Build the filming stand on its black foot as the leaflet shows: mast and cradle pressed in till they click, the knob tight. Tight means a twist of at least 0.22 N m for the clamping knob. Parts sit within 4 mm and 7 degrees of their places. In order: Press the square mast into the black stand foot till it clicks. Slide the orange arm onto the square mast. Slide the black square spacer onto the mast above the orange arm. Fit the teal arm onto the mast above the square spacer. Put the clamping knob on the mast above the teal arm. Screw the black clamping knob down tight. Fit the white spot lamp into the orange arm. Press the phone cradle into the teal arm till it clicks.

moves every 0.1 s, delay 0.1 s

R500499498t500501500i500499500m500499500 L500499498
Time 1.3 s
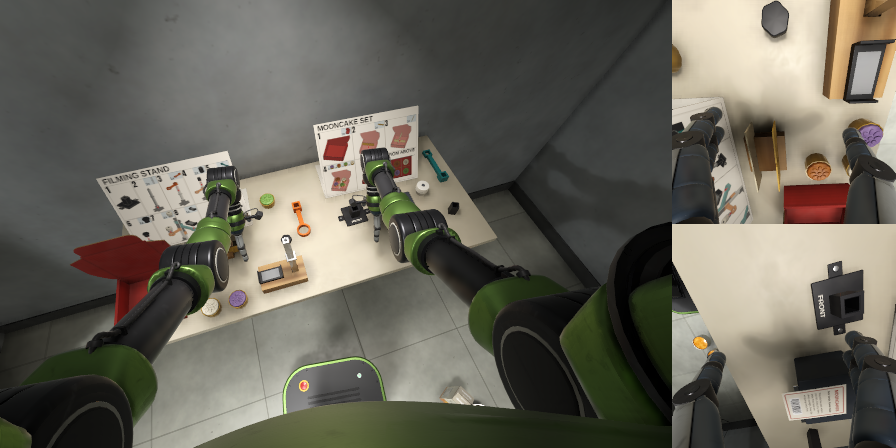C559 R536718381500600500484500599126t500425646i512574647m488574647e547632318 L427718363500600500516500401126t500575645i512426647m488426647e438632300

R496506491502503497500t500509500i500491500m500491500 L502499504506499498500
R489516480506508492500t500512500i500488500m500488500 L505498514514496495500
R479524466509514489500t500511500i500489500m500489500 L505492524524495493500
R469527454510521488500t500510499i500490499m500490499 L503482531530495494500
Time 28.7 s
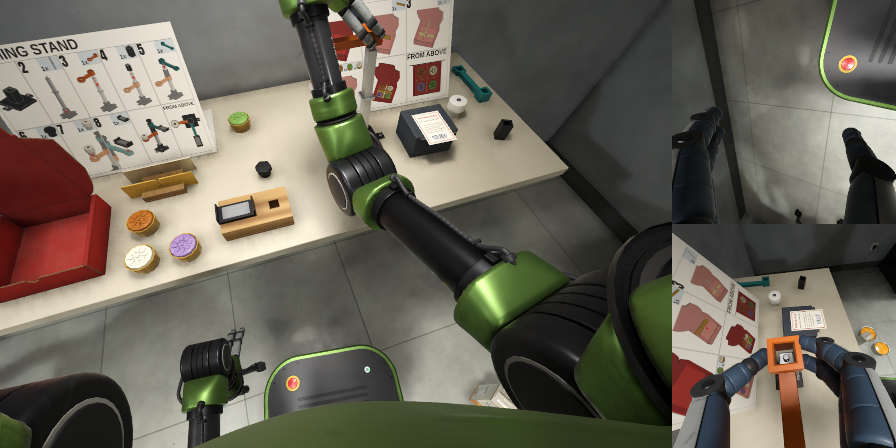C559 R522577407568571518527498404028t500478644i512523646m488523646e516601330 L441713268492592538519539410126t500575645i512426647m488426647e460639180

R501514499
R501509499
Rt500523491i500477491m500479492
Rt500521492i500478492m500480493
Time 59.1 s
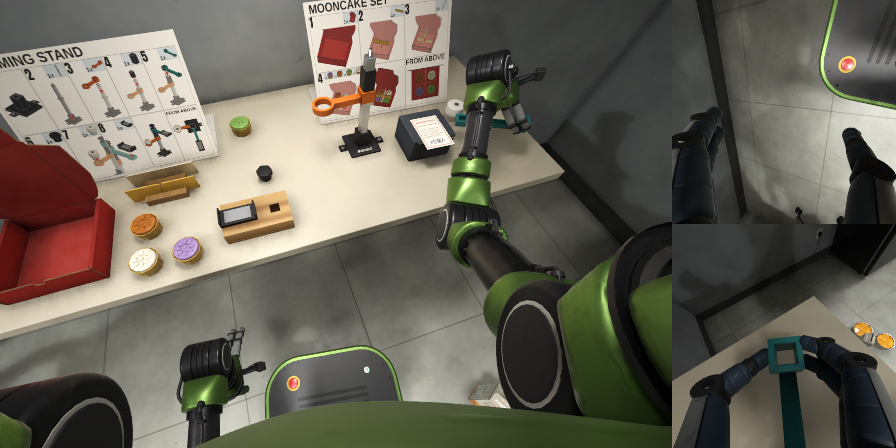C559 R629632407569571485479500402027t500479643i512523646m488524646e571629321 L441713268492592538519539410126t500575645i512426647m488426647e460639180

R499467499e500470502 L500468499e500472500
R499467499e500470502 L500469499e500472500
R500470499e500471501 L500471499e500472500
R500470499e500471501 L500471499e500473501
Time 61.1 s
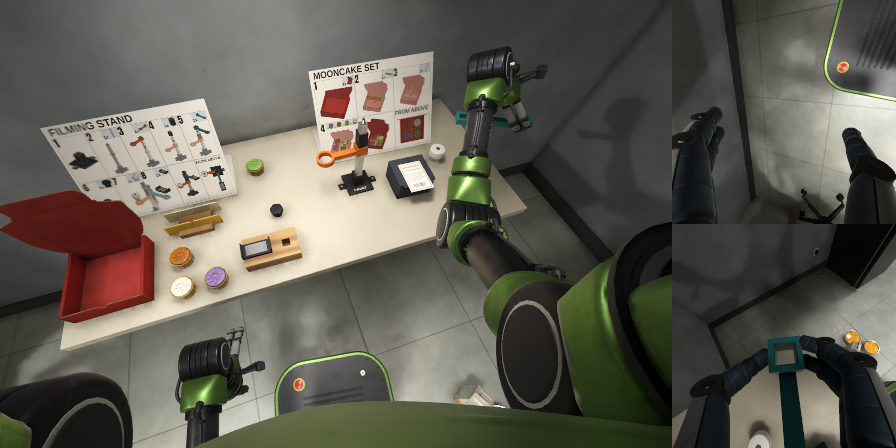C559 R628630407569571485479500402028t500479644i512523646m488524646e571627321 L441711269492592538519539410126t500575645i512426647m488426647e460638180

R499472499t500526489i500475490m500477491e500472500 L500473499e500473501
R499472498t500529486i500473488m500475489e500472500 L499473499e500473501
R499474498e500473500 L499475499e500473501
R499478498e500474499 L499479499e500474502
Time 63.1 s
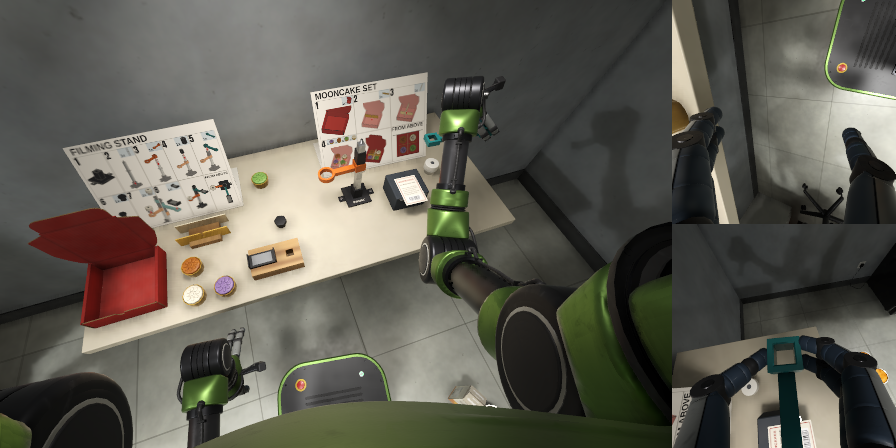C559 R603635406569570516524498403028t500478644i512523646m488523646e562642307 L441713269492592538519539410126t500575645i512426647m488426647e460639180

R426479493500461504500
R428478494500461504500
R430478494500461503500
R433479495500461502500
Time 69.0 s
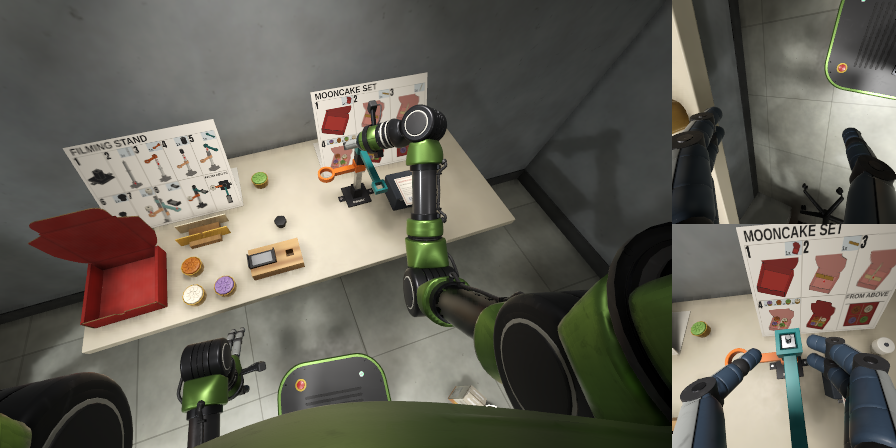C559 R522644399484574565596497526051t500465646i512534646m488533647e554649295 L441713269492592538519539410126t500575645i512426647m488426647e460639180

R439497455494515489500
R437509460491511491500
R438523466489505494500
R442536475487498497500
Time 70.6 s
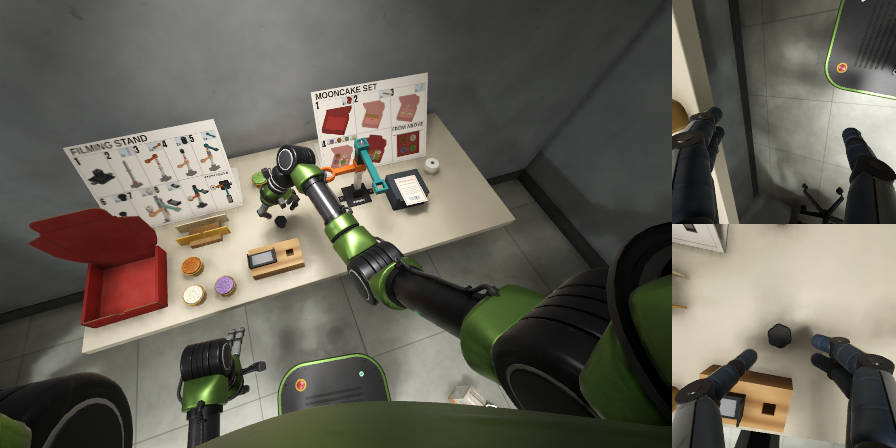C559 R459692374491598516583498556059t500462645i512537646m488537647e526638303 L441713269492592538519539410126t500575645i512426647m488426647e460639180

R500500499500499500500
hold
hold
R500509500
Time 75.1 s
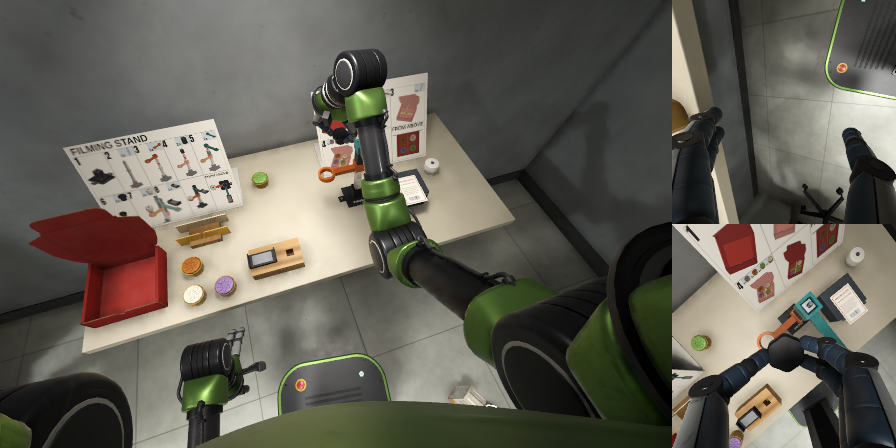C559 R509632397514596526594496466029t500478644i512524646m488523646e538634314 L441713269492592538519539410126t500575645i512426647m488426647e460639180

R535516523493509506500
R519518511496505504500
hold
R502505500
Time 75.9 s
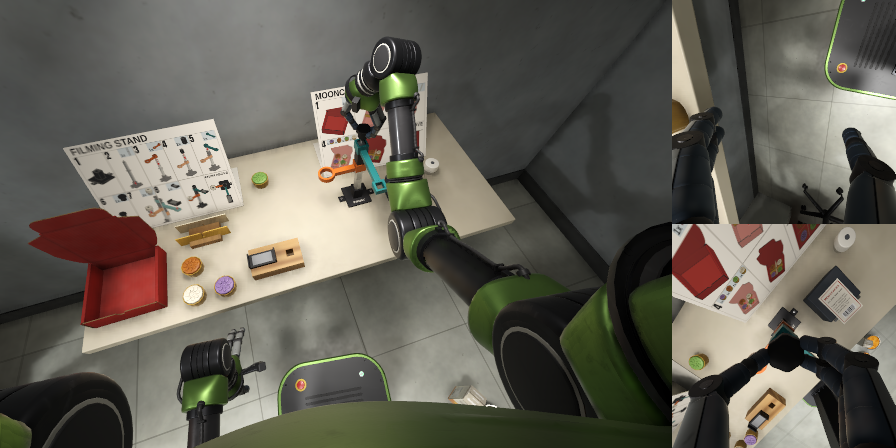C559 R523637406508599514589499454029t500478644i512524646m488523646e546630320 L441713269492592538519539410126t500575645i512426647m488426647e460639180

hold
R499504499500501499500
R498509499500502499500
R498512499
R499511499
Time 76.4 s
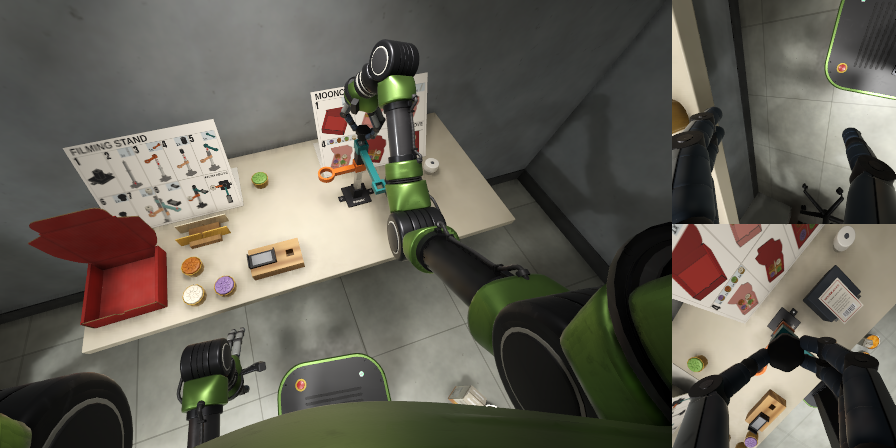C559 R523639406509599514588498453029t500478644i512524646m488523646e546631320 L441713269492592538519539410126t500575645i512426647m488426647e460639180

R500507499
hold
hold
hold
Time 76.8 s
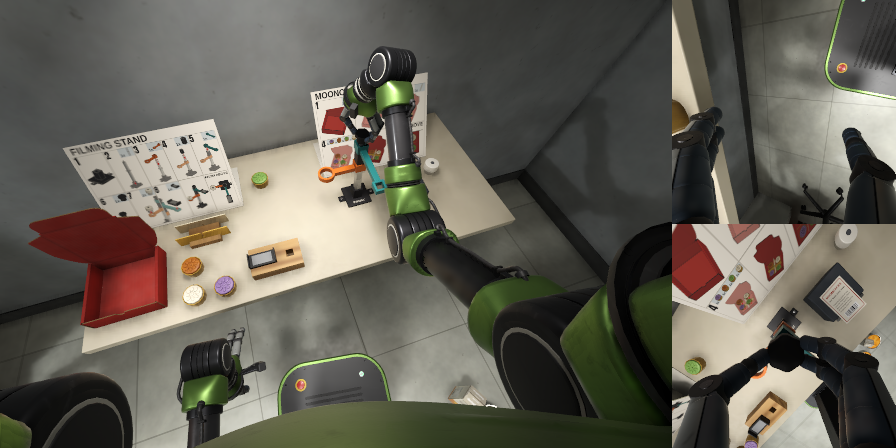C559 R522642406510599513588498452029t500478644i512524646m488523646e546632318 L441713269492592538519539410126t500575645i512426647m488426647e460639180

R501501499
R501503499500502500500
R500503499500512500500
R500501499500524500500
R500501500500533500500
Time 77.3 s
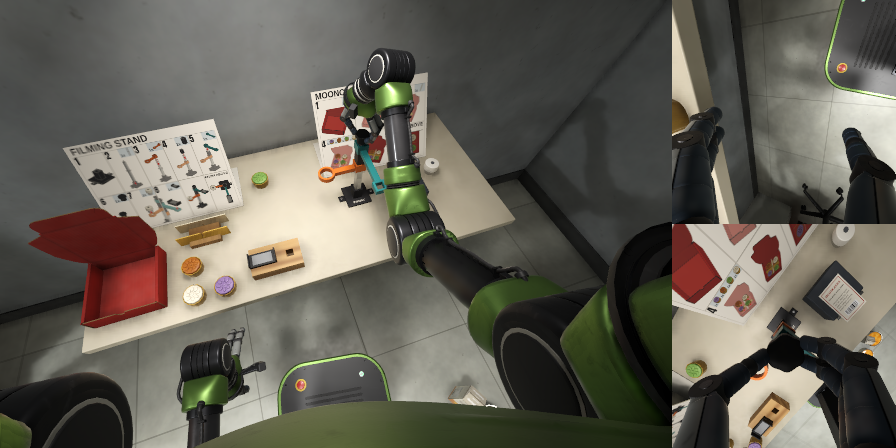C559 R523642407511599513585498447029t500478644i512524646m488523646e545632318 L441713269492592538519539410126t500575645i512426647m488426647e460639180

R500501500500537500500
R501501500501538500500
R501501500501537500500t500524491i500479493m500479492
R501501499501526500500t500508497i500493498m500493498
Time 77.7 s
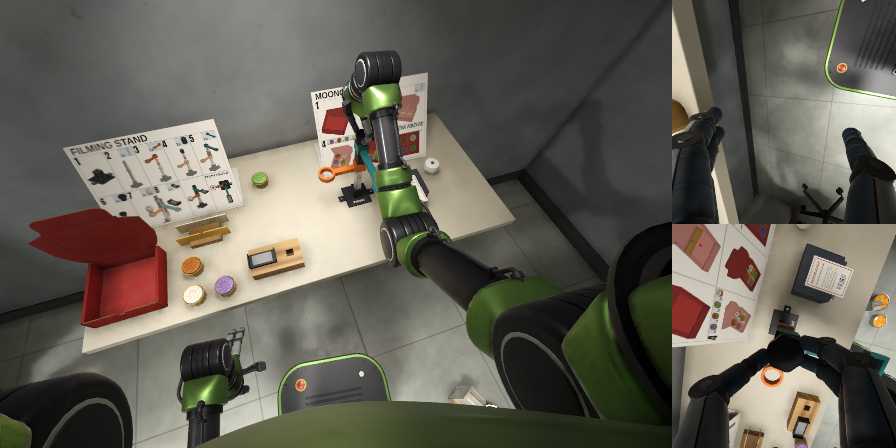C559 R523642407515599507557497418029t500477644i512524646m488523646e542632317 L441713269492592538519539410126t500575645i512426647m488426647e460639180

R501501499501510500500t500499500i500501500m500501500
R501500498501482501500t500498500i500502500m500502500
R502499497502456501500t500498500i500503500m500503500
R502499496502438501500t500498500i500503500m500503500
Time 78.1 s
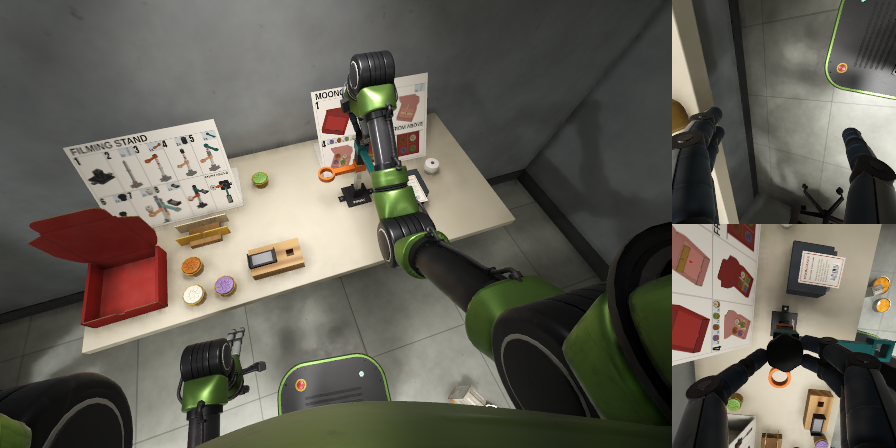C559 R523642407515599507553498415034t500474644i512526646m488525646e541632317 L441713269492592538519539410126t500575645i512426647m488426647e460639180

R502499496501429501500m500503500
R501498497501427501500
R501498498500429501500t500498501i500496500m500497500
R501498499500447502500
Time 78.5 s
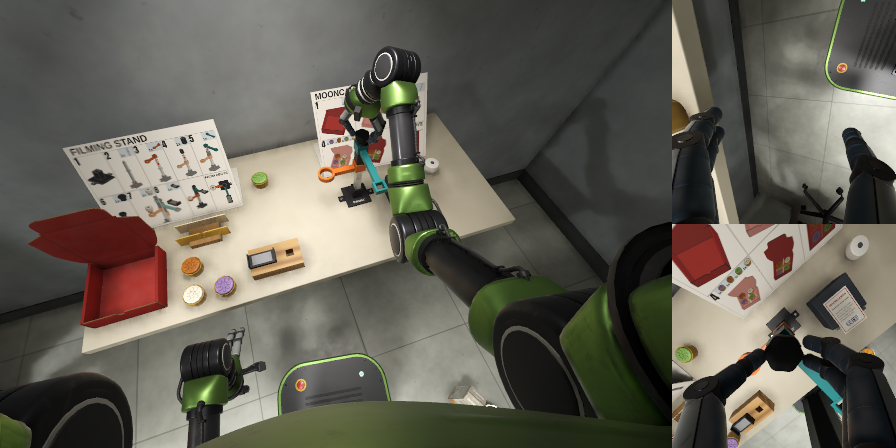C559 R523642406508599515594498466039t500472644i512528646m488528646e547632319 L441713269492592538519539410126t500575645i512426647m488426647e460639180

R500498499500467502500t500498501m500496500
R500498498500484501500t500503500m500499500
R500499498500497501500t500515496i500490498m500491498
R499499499499521500500t500527490i500481494m500481494
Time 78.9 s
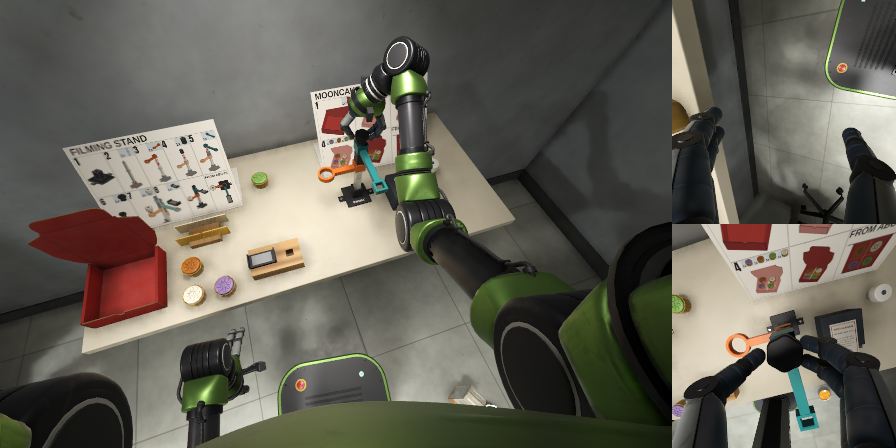C559 R523642406498598517599499513037t500471645i512525646m488525646e549628323 L441713268492592538519539410126t500575645i512426647m488426647e460639180

R498499500499546500500t500527488i500478492m500479492
R498499500500566500500t500522491i500481493m500483494
R499499500501574500500t500518494i500483495m500485495
R499499501501577500500t500513497i500487497m500488497
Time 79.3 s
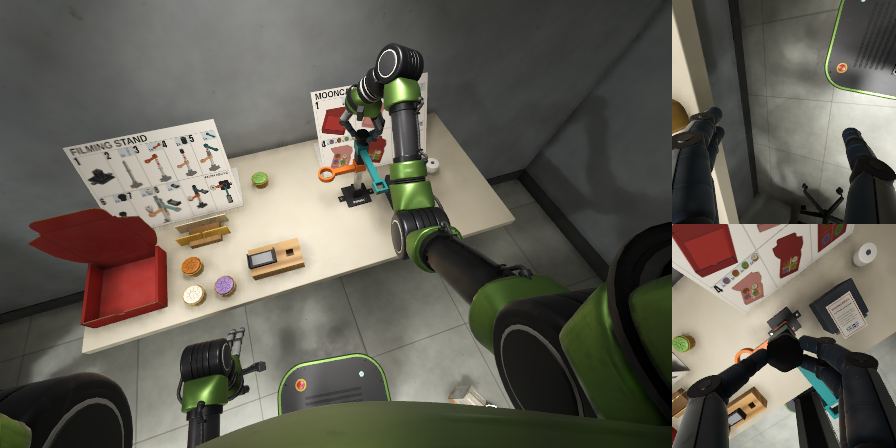C559 R523642406507599515594499465030t500476644i512524646m488522646e548631320 L441713268492592538519539410126t500575645i512426647m488426647e460639180

R500499501501573500500t500515496i500486496m500487497
R500499501502553500500t500518494i500485495m500486496
R500499501502530500500t500519493i500484495
R501499500t500513496i500489497m500490497
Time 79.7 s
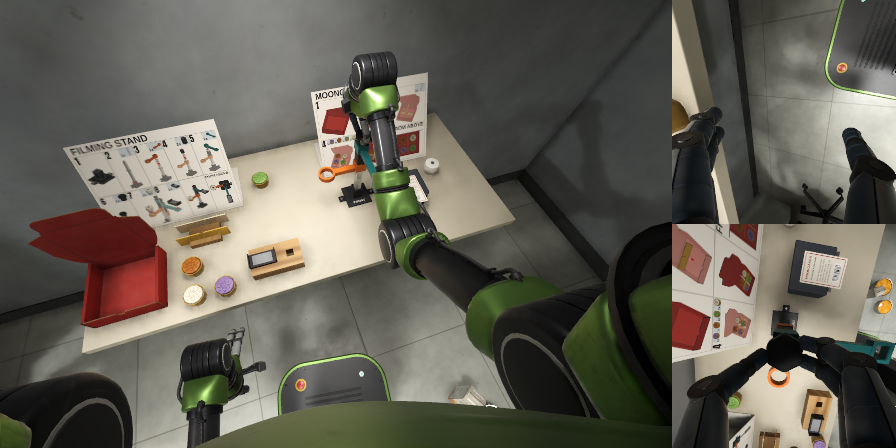C559 R523642407515599507546499411030t500475644i512523646m488522646e542633317 L441713269492592538519539410126t500575645i512426647m488426647e460639180

Rt500511497i500490497m500492497
hold
Rt500513497i500489497m500490497
R501499499500499499500t500506499i500494499m500495499 L505496506501500498500t500492500i500509500m500509500
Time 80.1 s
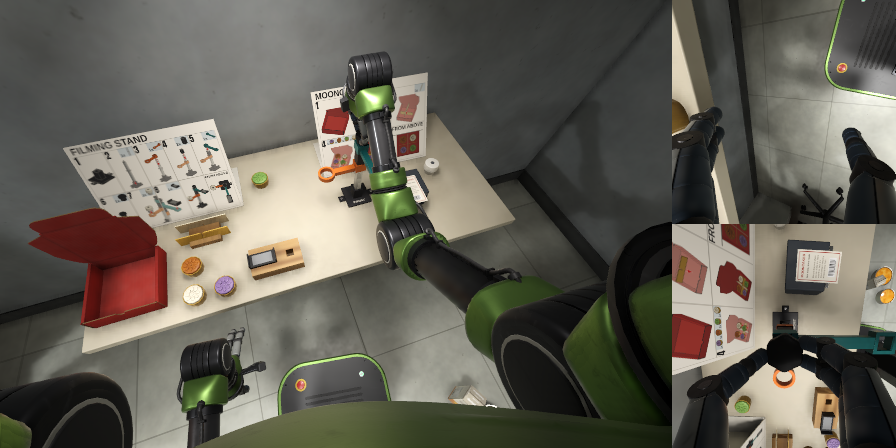C559 R523642407515599506540500409031t500475644i512524646m488523646e540633316 L441713269492592538519539410126t500575645i512426647m488426647e460639180

R501499499500498499500t500500499i500499500m500500501 L513490518503501496500t500488500i500512500m500512500
R501499498500485500500t500498500i500501500m500501500 L524481533505500491500t500489500i500511500m500511500
R501500497500463500500t500498500i500503500m500503500 L535473544508499486500t500489499i500511499m500511499
R502500497500442500500t500497500i500504500m500504500 L543468550510498481500t500489500i500511500m500511500
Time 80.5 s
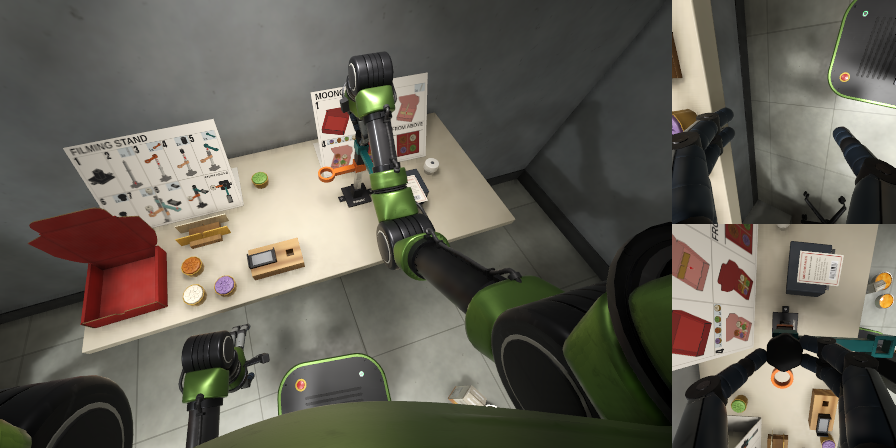C559 R523642407515599508548499412034t500473645i512525647m488524647e541633316 L446710275497591541522541411107t500563646i512439647m488439647e457641182

R501499497500430500500m500503500 L548466552511498477500t500489500i500511500m500511500
R505498497500438501500t500498500 L551464552511498475500t500488500i500512500m500512500
R511498496500459502500 L551464552510498474500t500489500i500512500m500512500
R515499502i500501500m500502500 L551463552510499473500t500489500i500512500m500512500
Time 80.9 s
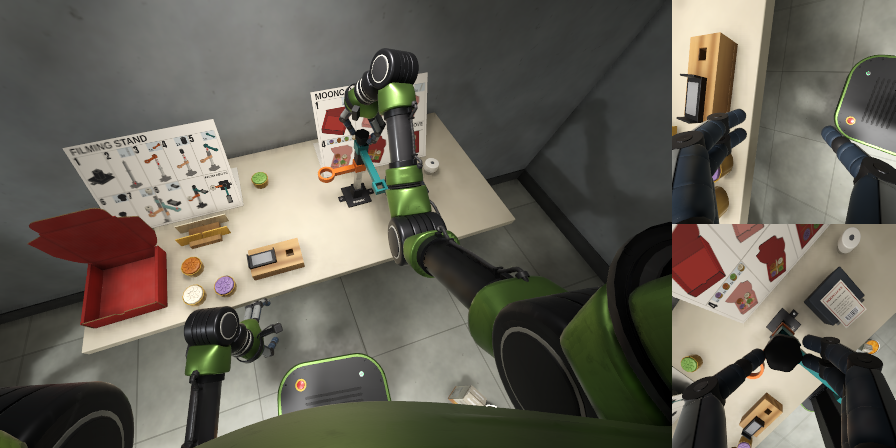C559 R523642406508598516593498463041t500470645i512529647m488527647e546633318 L462699292517584551534544417079t500549646i512453647m488453647e451647191

R515499515 L550463552509500473500t500488500i500512500m500512500
R506499523m500502500 L549462552508501473500t500488500i500512500m500512500
R490499523500500500500t500506500 L549461553506501473500t500488500i500512500m500512500
R479499509 L548461554504502473500t500488500i500512500m500512500
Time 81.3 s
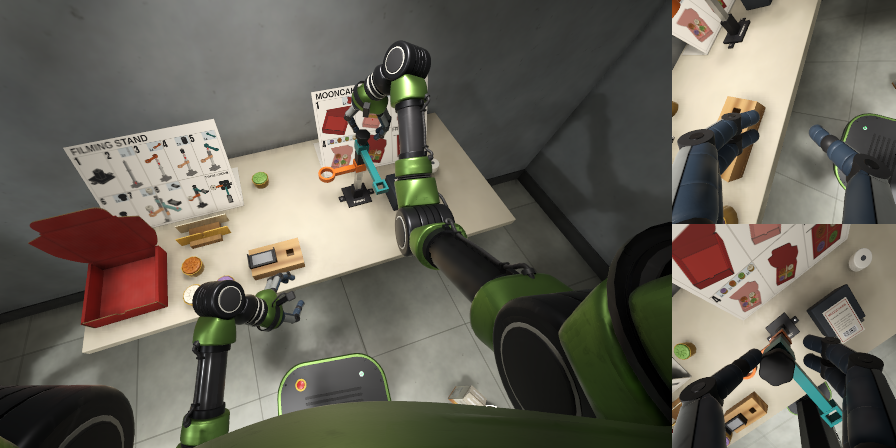C559 R527642411505599516596499473044t500468645i512529647m488529647e550630321 L479687310540571559547539421051t500535646i512467647m488467647e449653203

R477499488t500501500 L547461555503502474500t500488500i500512500m500512500
R481499470t500499500 L545461556502503475500t500488500i500512500m500512500
R484499459i500501500 L545462556501503476500t500491497i500507498m500507498
R494499461t500499500m500493499 L544463558500503477500t500497500i500503500m500503500
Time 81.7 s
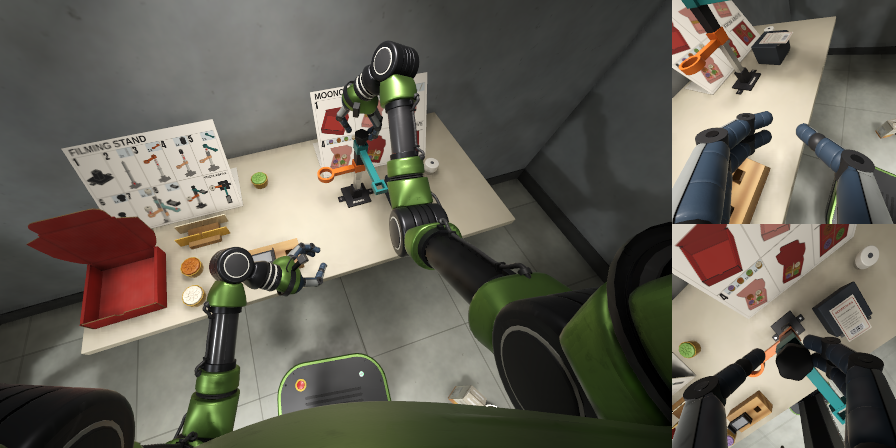C559 R520642407505599516596499473046t500470645i512530647m488536647e546629320 L494674327559555559555527421022t500520646i512481647m488481647e447658221

R510500469i500496499m500494499 L544464559498503479500t500492497i500507498m500507498
R521500488i500493499m500498500 L543465560497503481500t500482493i500514495m500514495
R524500510t500499500 L545466560495503483500t500498500i500502500m500502500
R519500527i500499500m500501500 L543468555495503485500t500506503i500496502m500496502
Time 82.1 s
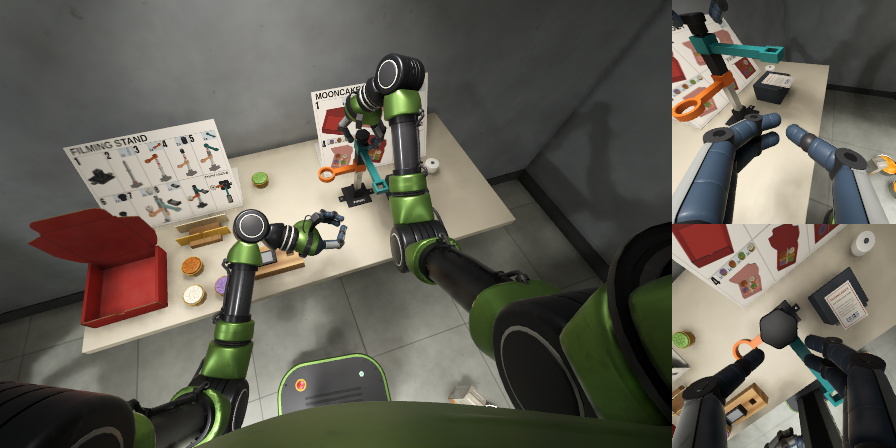C559 R522642400505598517596500473043t500470645i512531647m488529646e548636315 L508664344571543556556514419005t500511642i512488644m488488644e449658244

R515500536 L538472545495503488500
R505500535t500502500 L528479531497502492500
R490500526t500506500 L516487517
R478499508
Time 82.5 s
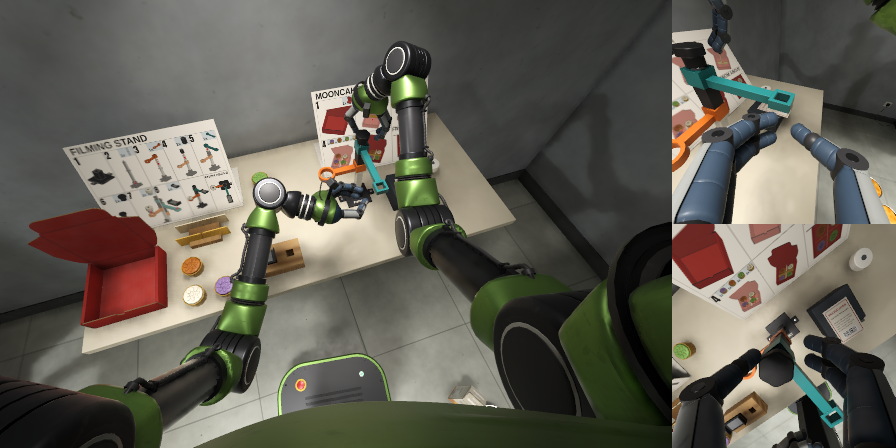C559 R527643410505599516596500473045t500467645i512530647m488530646e550630320 L521654360578535551554501416014t500516645i512485646m488485646e453654262

R476498486t500501500 L501497500500500499500
R480498470
R484498460
R494499462m500493499
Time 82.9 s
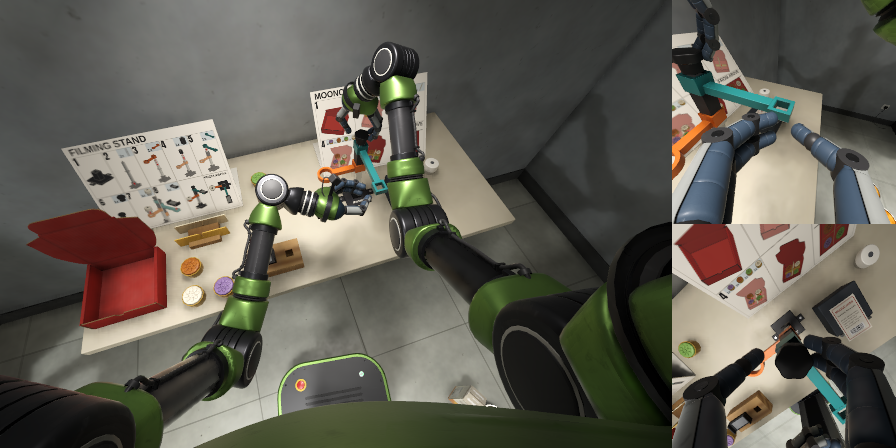C559 R520642407505599516596499473047t500469645i512531647m488535647e546630320 L522653361579534551554500416015t500516645i512485646m488485646e453654264

R510500470
R521500488i500493499m500498500 L499499499
R523500510i500497499
R518499527i500499500m500501500
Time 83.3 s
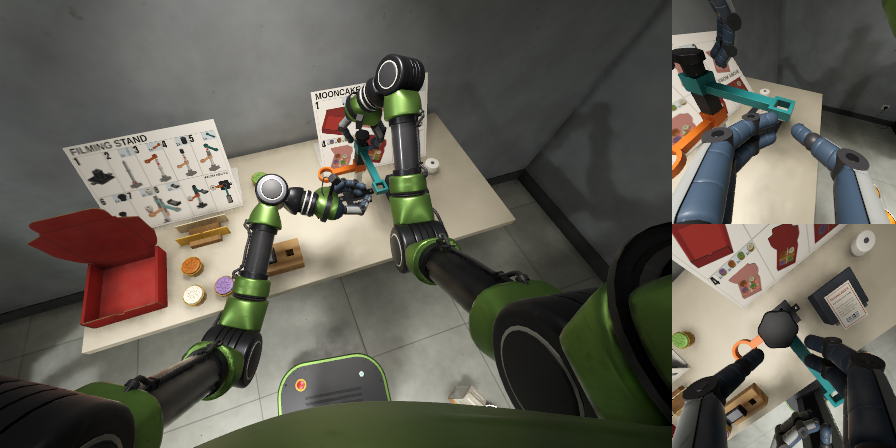C559 R522642399505598517596500473044t500469645i512530647m488529646e548636314 L522653362579534551554500416015t500516645i512485646m488485646e454654265

R515499537
R505499535i500501500
R490500527
R478500509t500504499
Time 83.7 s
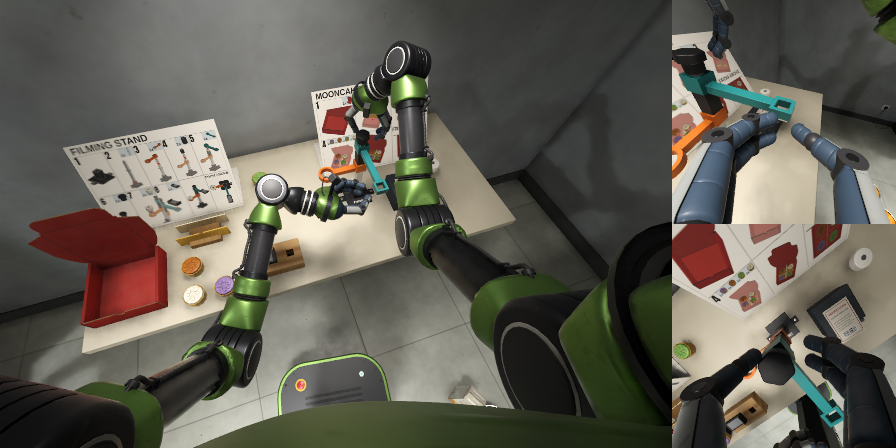C559 R527642409505599516596500473047t500466646i512530647m488530646e550630321 L522653362579534551554500416015t500516645i512485646m488485646e454654265

R477499487t500501500
R486498476
R500499476m500497500
R507499484m500493499
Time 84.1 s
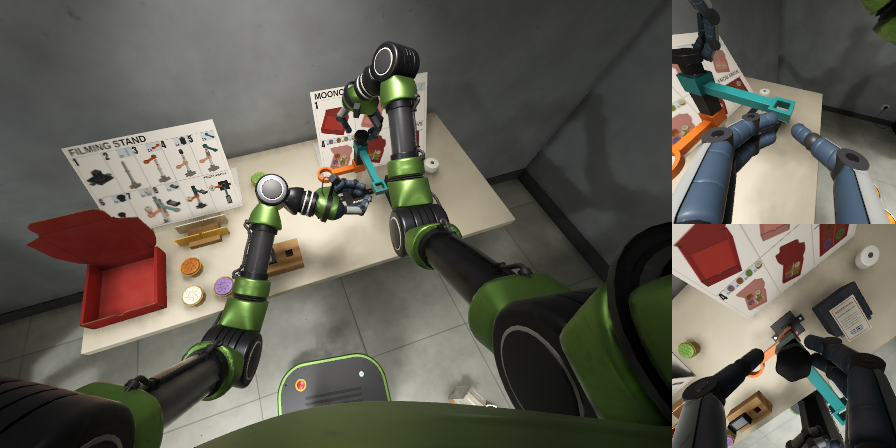C559 R521643409505599516596499473047t500469645i512530646m488536647e546630320 L522653361579534551554500416015t500516645i512485646m488485646e453654264

Rm500494500
Rm500498500
hold
Rm500501500
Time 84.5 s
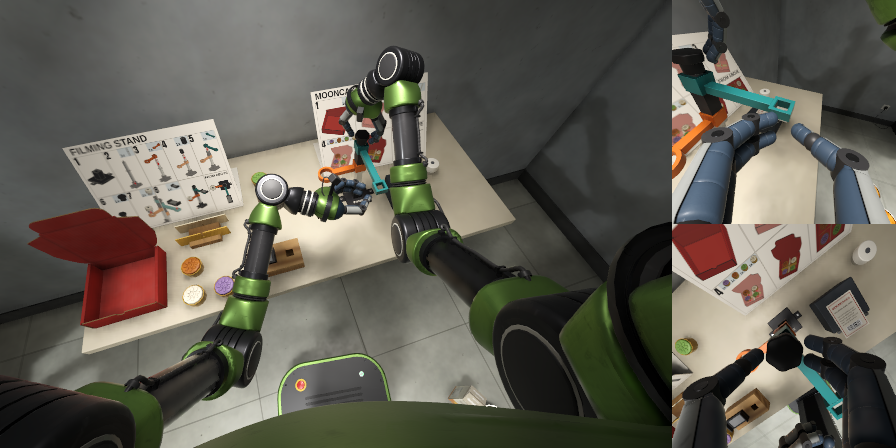C559 R523643406505599516596500473044t500469645i512530646m488529647e548632318 L522653361579534551554500416015t500516645i512485646m488485646e453654265

hold
hold
hold
L500499498
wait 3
R506499497 L499499498
R512499498
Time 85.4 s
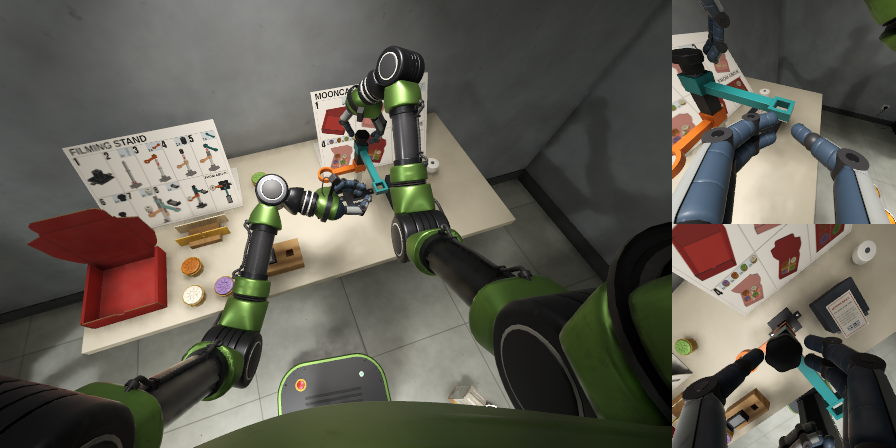C559 R523643405505599516596500473044t500469645i512530646m488530647e548632318 L522653361579534551554500416015t500516645i512485646m488485646e453654265

R515499508
R512499521
R498500525
R483500518t500505499
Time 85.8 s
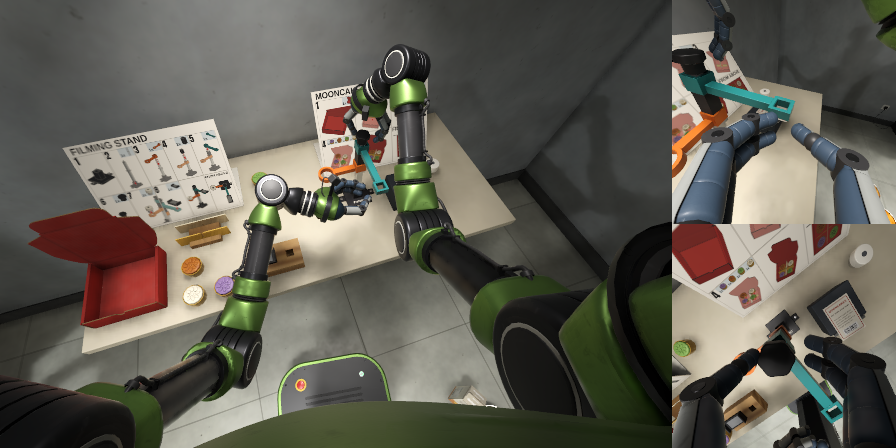C559 R527642408505599516596500473048t500465646i512530646m488530647e550631320 L522653361579534551554500416015t500516645i512485646m488485646e454654265

R476500498t500502500
R478499478
R483498464t500499500
R487499458
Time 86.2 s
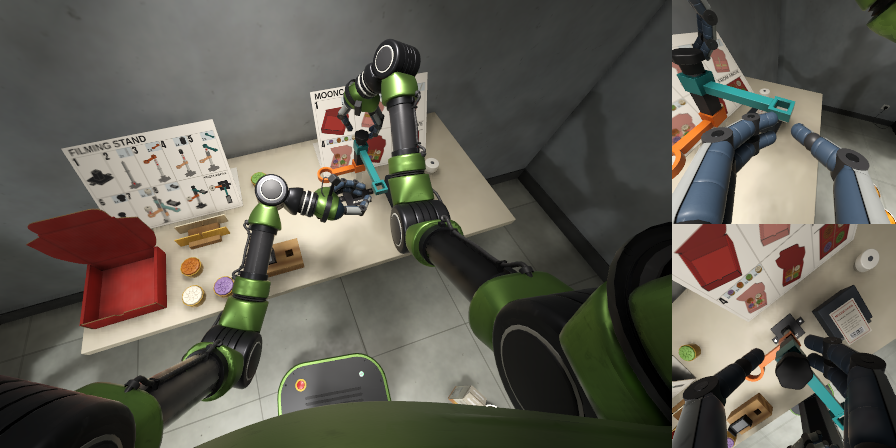C559 R521643410505599516596499473046t500470646i512530646m488535647e547629321 L522653361579534551554500416015t500516645i512485646m488485646e453654264

R502499465i500499500m500492499
R517500477i500493500m500497500
R524500499i500495500
R521500519i500498500
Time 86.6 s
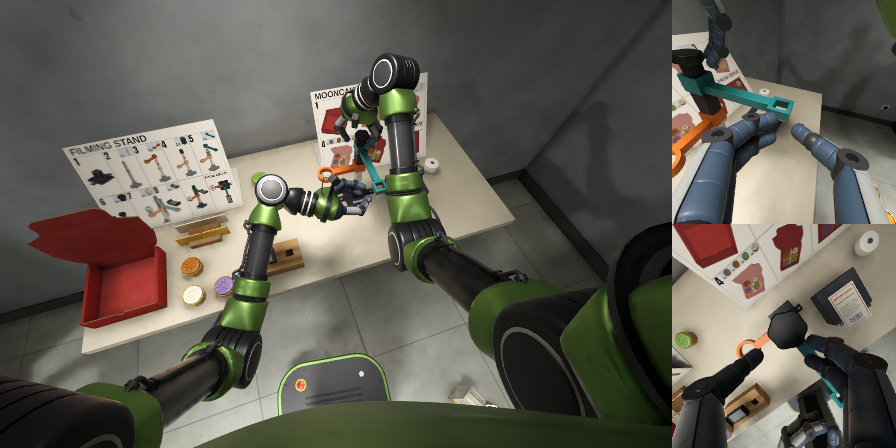C559 R520642400505598517596500473045t500469645i512532647m488530647e547635314 L522653361579534551554500416015t500516645i512485646m488485646e453654265

R516499533
R510499537i500501500
R498500532t500505500
R483500520t500506500
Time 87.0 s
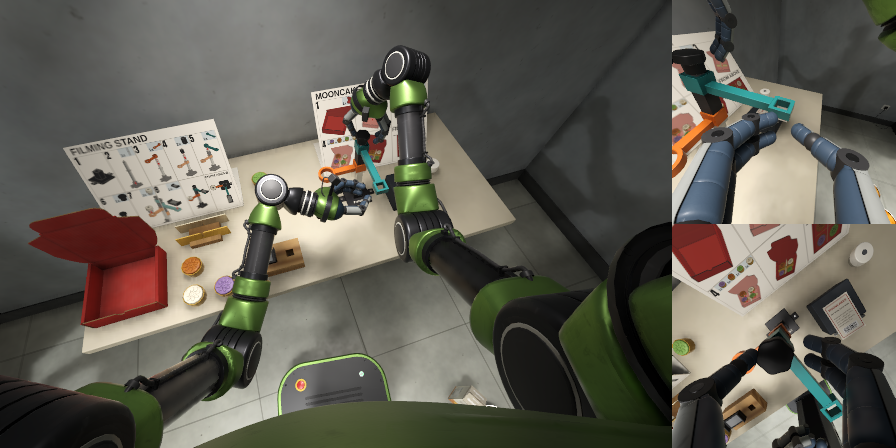C559 R527643407505599516596500473048t500464646i512529647m488529647e550631320 L522653361579534551554500416015t500516645i512485646m488485646e454654265

R476499498t500502500
R478498477
R483498463
R487499459m500495499
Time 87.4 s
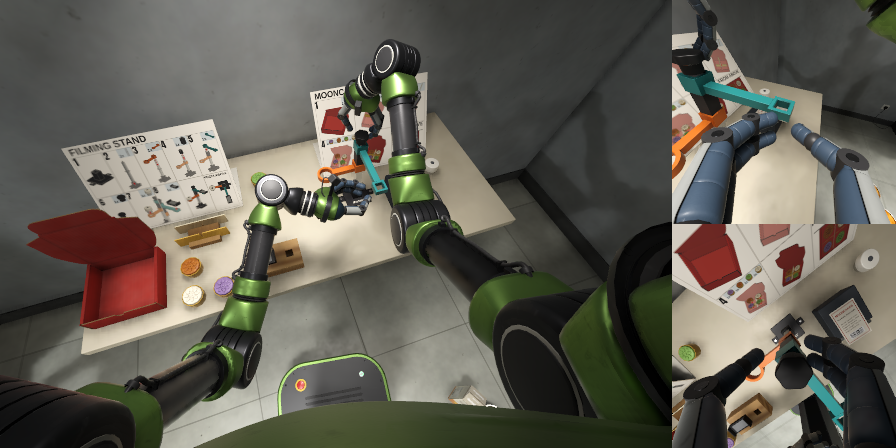C559 R521643410505599516596499473046t500469646i512530647m488535648e547629321 L522653361579534551554500416015t500516645i512485646m488485646e453654264

R502499465m500493499
R517500477i500494499m500497499
R523500499i500495499m500499500
R521500519i500498500m500501500
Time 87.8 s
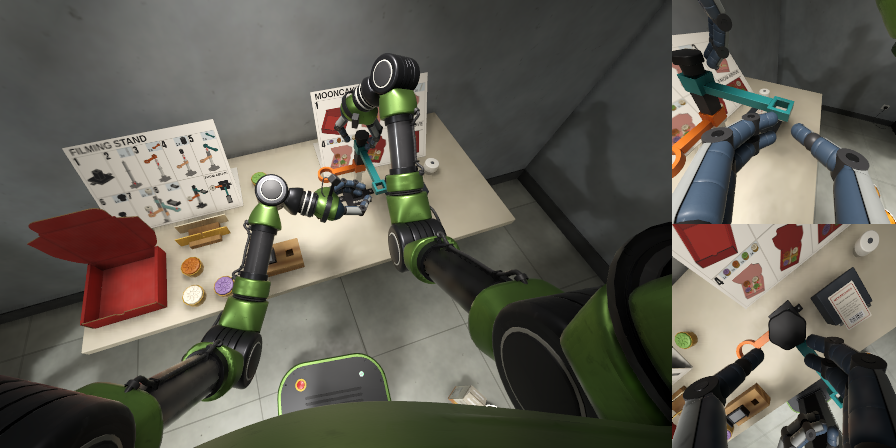C559 R521643400505598517596500473044t500469646i512532647m488529647e547635314 L522653361579534551554500416015t500516645i512485646m488485646e453654265

R516499533
R511499538
R498500532
R483500520t500506499
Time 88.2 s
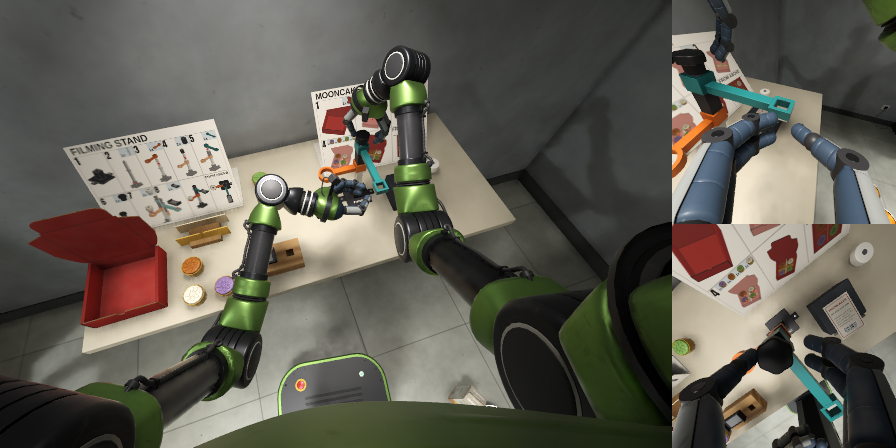C559 R527643407505599516596500473048t500465646i512530647m488530647e550631320 L522653361579534551554500416015t500516645i512485646m488485646e454654265

R476499497t500502500
R480498479
R493498475
R504499480m500495499
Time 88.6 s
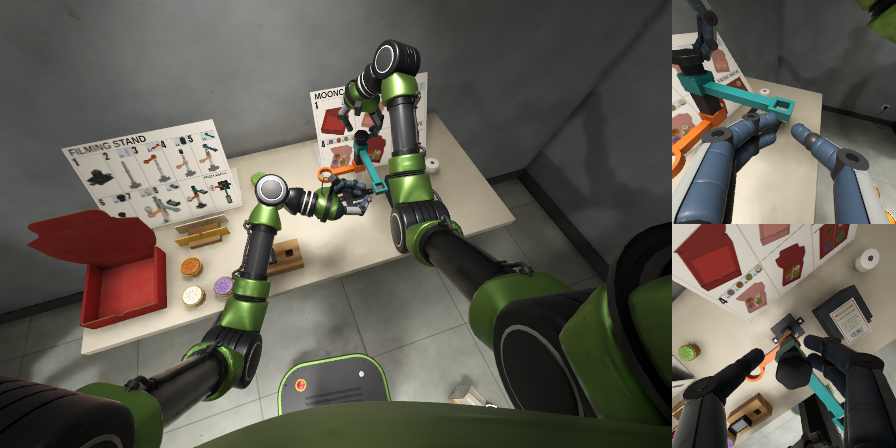C559 R521643410505599516596499473046t500469646i512530647m488535647e547629321 L522653361579534551554500416015t500516645i512485646m488485646e453654264

R508499489m500493499
Rm500497500
hold
hold
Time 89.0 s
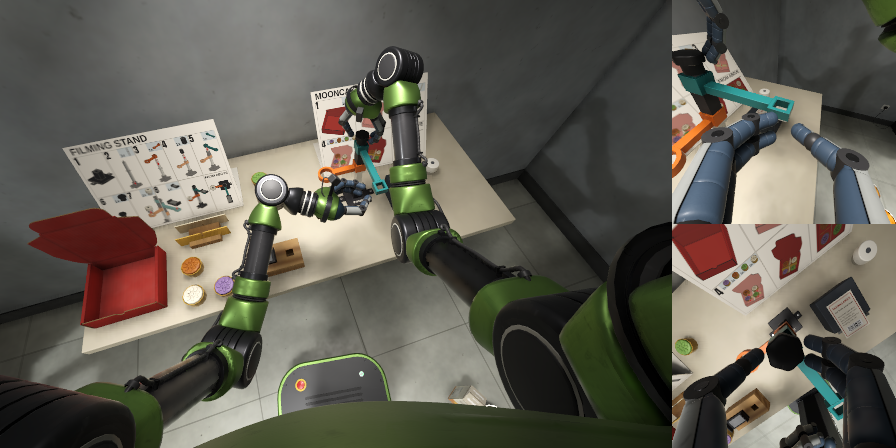C559 R523643406505599516596500473044t500469646i512530647m488530646e548632318 L522653361579534551554500416015t500516645i512485646m488485646e453654265

hold
hold
R506499497
R512499497
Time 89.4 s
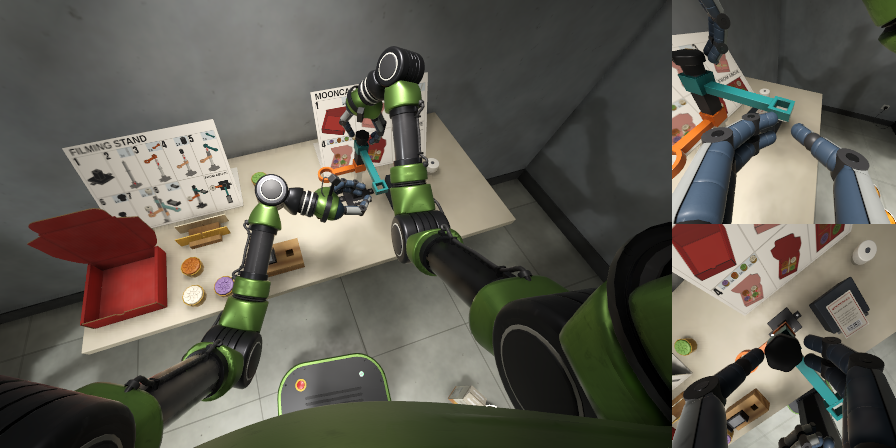C559 R523643406505599516596500473043t500469646i512530647m488529647e548632318 L522653361579534551554500416015t500516645i512485646m488485646e453654264

R515500509
R512500521
R498500525t500504499
R483500518t500505499
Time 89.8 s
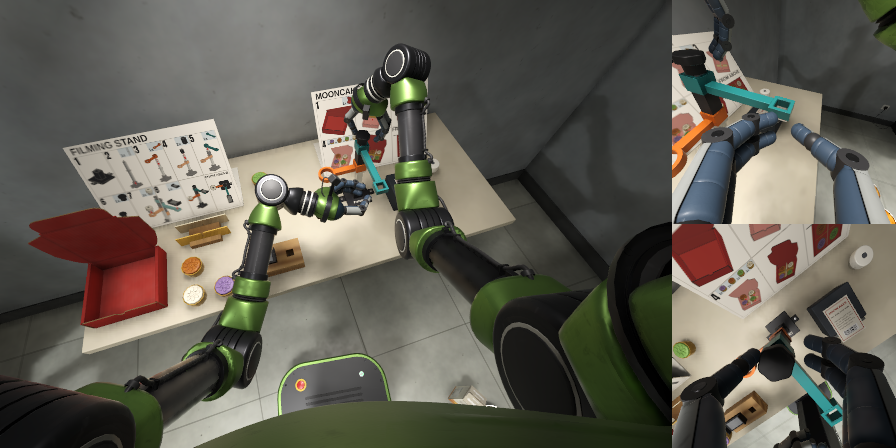C559 R527643409505599516596500473046t500467646i512530647m488529647e550631320 L522653361579534551554500416015t500516645i512485646m488485646e454654265

R476499498t500502500
R478499478t500499500
R483498464t500499500
R487499458
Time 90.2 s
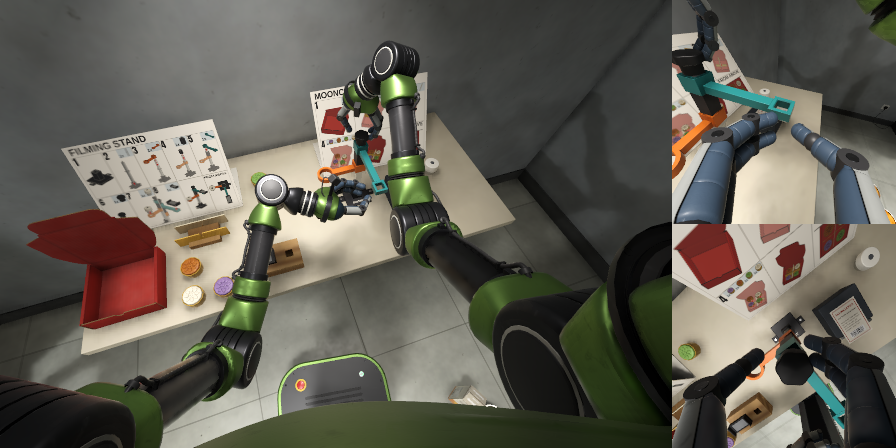C559 R521643409505599516596499473047t500469646i512530647m488536647e547629320 L522653361579534551554500416015t500516645i512485646m488485646e453654264

R502499465m500493499
R516500477i500494499
R523500499i500495499m500499500
R521500519i500499500m500501500
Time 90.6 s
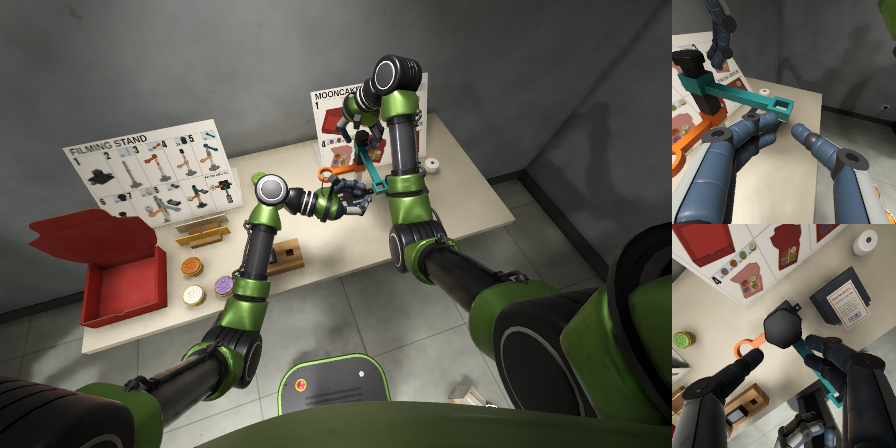C559 R522643399505598517596500473044t500469645i512530647m488529647e547636314 L522653361579534551554500416015t500516645i512485646m488485646e454654265

R516499533m500501500
R511499537
R498500532t500505500
R483500520
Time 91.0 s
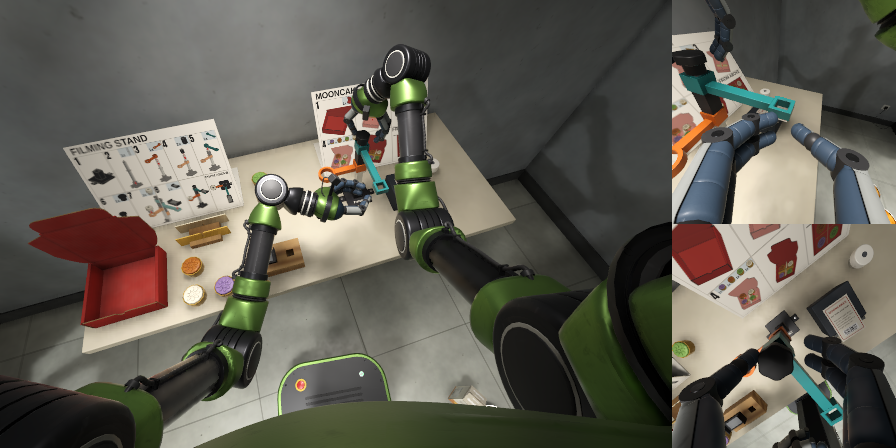C559 R527643407505599516596500473049t500465646i512530647m488530647e550631319 L522653361579534551554500416015t500516645i512485646m488485646e454654265

R476499498
R478498477
R483498463t500499500
R487499459t500499500m500494499
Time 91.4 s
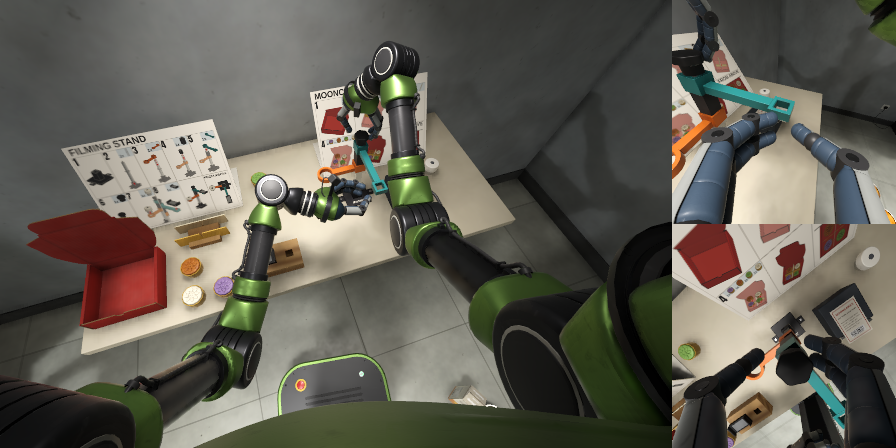C559 R521643408505599516596499473046t500470646i512530647m488536647e547629320 L522653361579534551554500416015t500516645i512485646m488485646e453654264

R502499465m500493499
R517500477i500493499
R524500499i500495499m500499500
R521500519i500499499m500501500 L501501500
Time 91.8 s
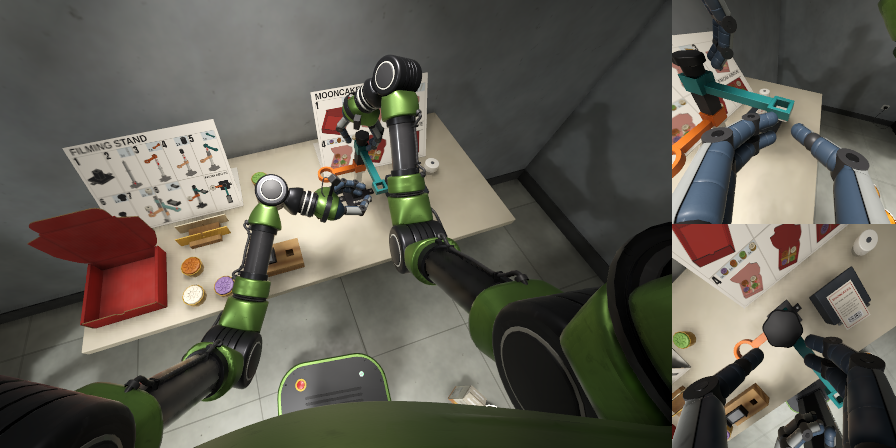C559 R521643400505598517596500473045t500469646i512531647m488529646e547636314 L522653361579534551554500416015t500516645i512485646m488485646e453654265

R516499533m500501500 L504506501
R510499538 L506511501
R498500532t500505499 L508515502
R483500520t500506499 L510516502
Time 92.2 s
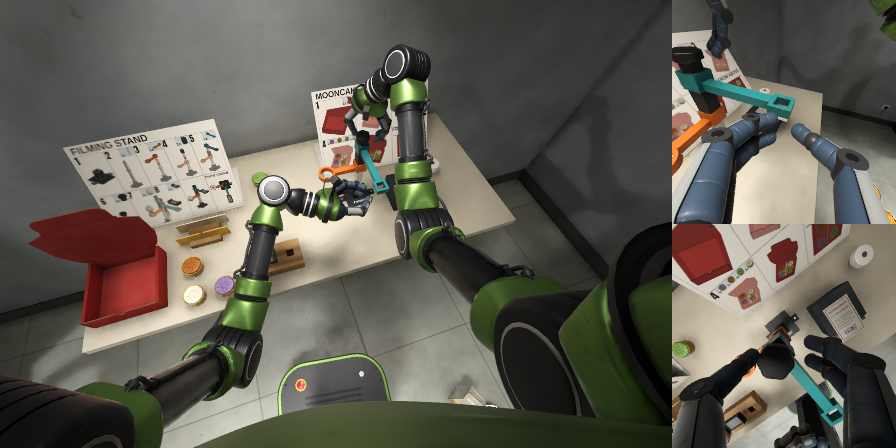C559 R527643409505599516596500473047t500466646i512530646m488530646e550631319 L523655362579534551554500416015t500516645i512485646m488485646e454654265

R476499497t500502499 L510512501
R480498479 L508507500
R493498475t500499500 L507502500
R504499480m500495499 L507500500
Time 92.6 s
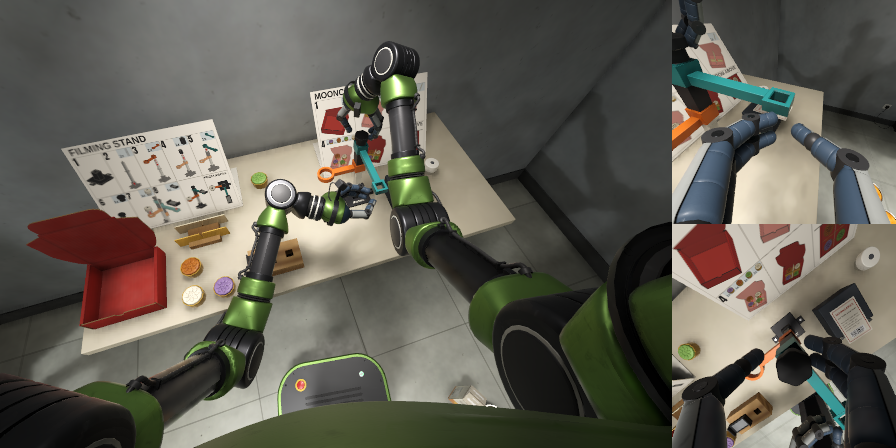C559 R521643409505599516596499473046t500469645i512530646m488535647e547629320 L526659362579534551554500416015t500516645i512485646m488485646e454654264

R507499489m500493499 L507499501
R506500495m500497500 L506499502
R503500498 L504499502
hold
